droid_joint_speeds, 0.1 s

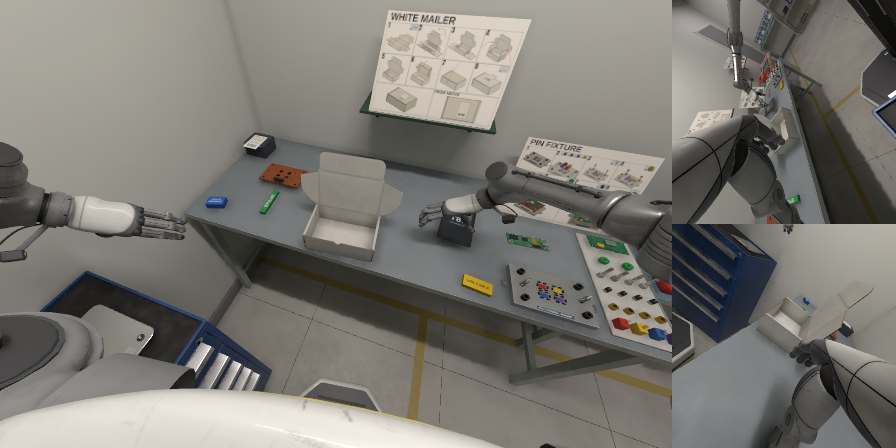R joints 64 52 -79 70 124 -52 -73, 682 -271 916, 0 0 -100, 10 100 0, 104, tips 6 -31 122, 25 133 121, 6 133 122, -11 133 117. L joints 53 122 -82 124 157 -31 -122, 393 500 1099, 47 7 -88, -14 99 0, 104, tips 9 10 133, 25 -111 135, 7 -113 135, -11 -113 132. Torso joints 855. Base. Head 10 50. Camera 127 13 1549, 63 11 -77, 17 -99 0

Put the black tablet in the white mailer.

[0.00, -0.03, 0.01, -0.05, 0.00, -0.02, -0.01, 0.00, 0.000, 0.000, 0.000, 0.000, 0.000, 0.000, 0.000, 0.000, 0.000, 0.000, 0.000, 0.000, 0.00, -0.03, 0.01, -0.03, -0.01, -0.01, 0.01, 0.00, 0.000, 0.000, 0.000, 0.000, 0.000, 0.000, 0.000, 0.000, 0.000, 0.000, 0.000, 0.000, 0.000, 0.129, 0.029, -0.12, 0.00, 0.00]
